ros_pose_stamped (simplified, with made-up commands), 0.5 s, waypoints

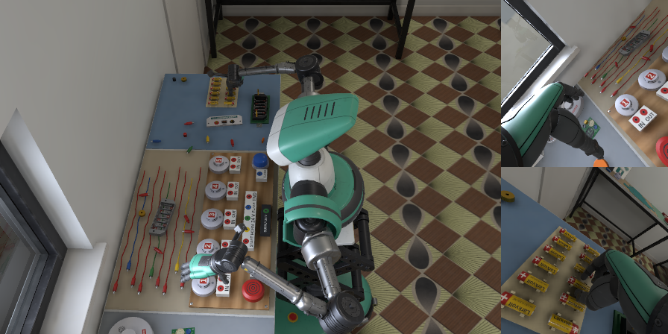R 387 -694 22, 9 0 -100, 0 -100 0, 10, tips 15 29 124, 16 64 125, 6 44 74, -10 40 66, -21 39 60. L 359 375 245, 0 0 -100, -97 26 0, 96, tips 15 12 123, 21 -106 124, 4 -106 125, -13 -107 122, -28 -104 102. Base. Camera 144 1052 1563, 6 -64 -77, -100 -6 -4
right_pose: {position: {x: 0.3868, y: -0.6943, z: 0.0224}, orientation: {x: -0.999, y: -0.001, z: -0.043, w: 0.001}}
right_gripper: {position: 0.0099}
right_thumb: {thumb_x: 0.0152, thumb_y: 0.0290, thumb_z: 0.1242}
right_index: {index_x: 0.0156, index_y: 0.0641, index_z: 0.1253}
right_middle: {middle_x: 0.0062, middle_y: 0.0436, middle_z: 0.0743}
right_ring: {ring_x: -0.0098, ring_y: 0.0402, ring_z: 0.0663}
right_little: {little_x: -0.0215, little_y: 0.0390, little_z: 0.0599}
left_pose: {position: {x: 0.3587, y: 0.3751, z: 0.2451}, orientation: {x: -0.610, y: 0.793, z: 0.000, w: 0.001}}
left_gripper: {position: 0.0960}
left_thumb: {thumb_x: 0.0151, thumb_y: 0.0120, thumb_z: 0.1231}
left_index: {index_x: 0.0211, index_y: -0.1057, index_z: 0.1242}
left_middle: {middle_x: 0.0040, middle_y: -0.1062, middle_z: 0.1253}
left_ring: {ring_x: -0.0125, ring_y: -0.1069, ring_z: 0.1215}
left_little: {little_x: -0.0281, little_y: -0.1044, little_z: 0.1022}
base: {forward: 0.0000, left: 0.0000, turn_left: 0.000}

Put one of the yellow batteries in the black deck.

right_pose: {position: {x: 0.3856, y: -0.6945, z: 0.0171}, orientation: {x: -0.999, y: -0.001, z: -0.043, w: 0.001}}
right_gripper: {position: 0.0038}
right_thumb: {thumb_x: 0.0150, thumb_y: 0.0334, thumb_z: 0.1242}
right_index: {index_x: 0.0152, index_y: 0.0598, index_z: 0.1252}
right_middle: {middle_x: 0.0061, middle_y: 0.0435, middle_z: 0.0735}
right_ring: {ring_x: -0.0097, ring_y: 0.0404, ring_z: 0.0662}
right_little: {little_x: -0.0212, little_y: 0.0395, little_z: 0.0598}
left_pose: {position: {x: 0.3586, y: 0.3750, z: 0.2450}, orientation: {x: -0.615, y: 0.788, z: -0.001, w: -0.001}}
base: {forward: 0.0001, left: 0.0001, turn_left: 0.000}
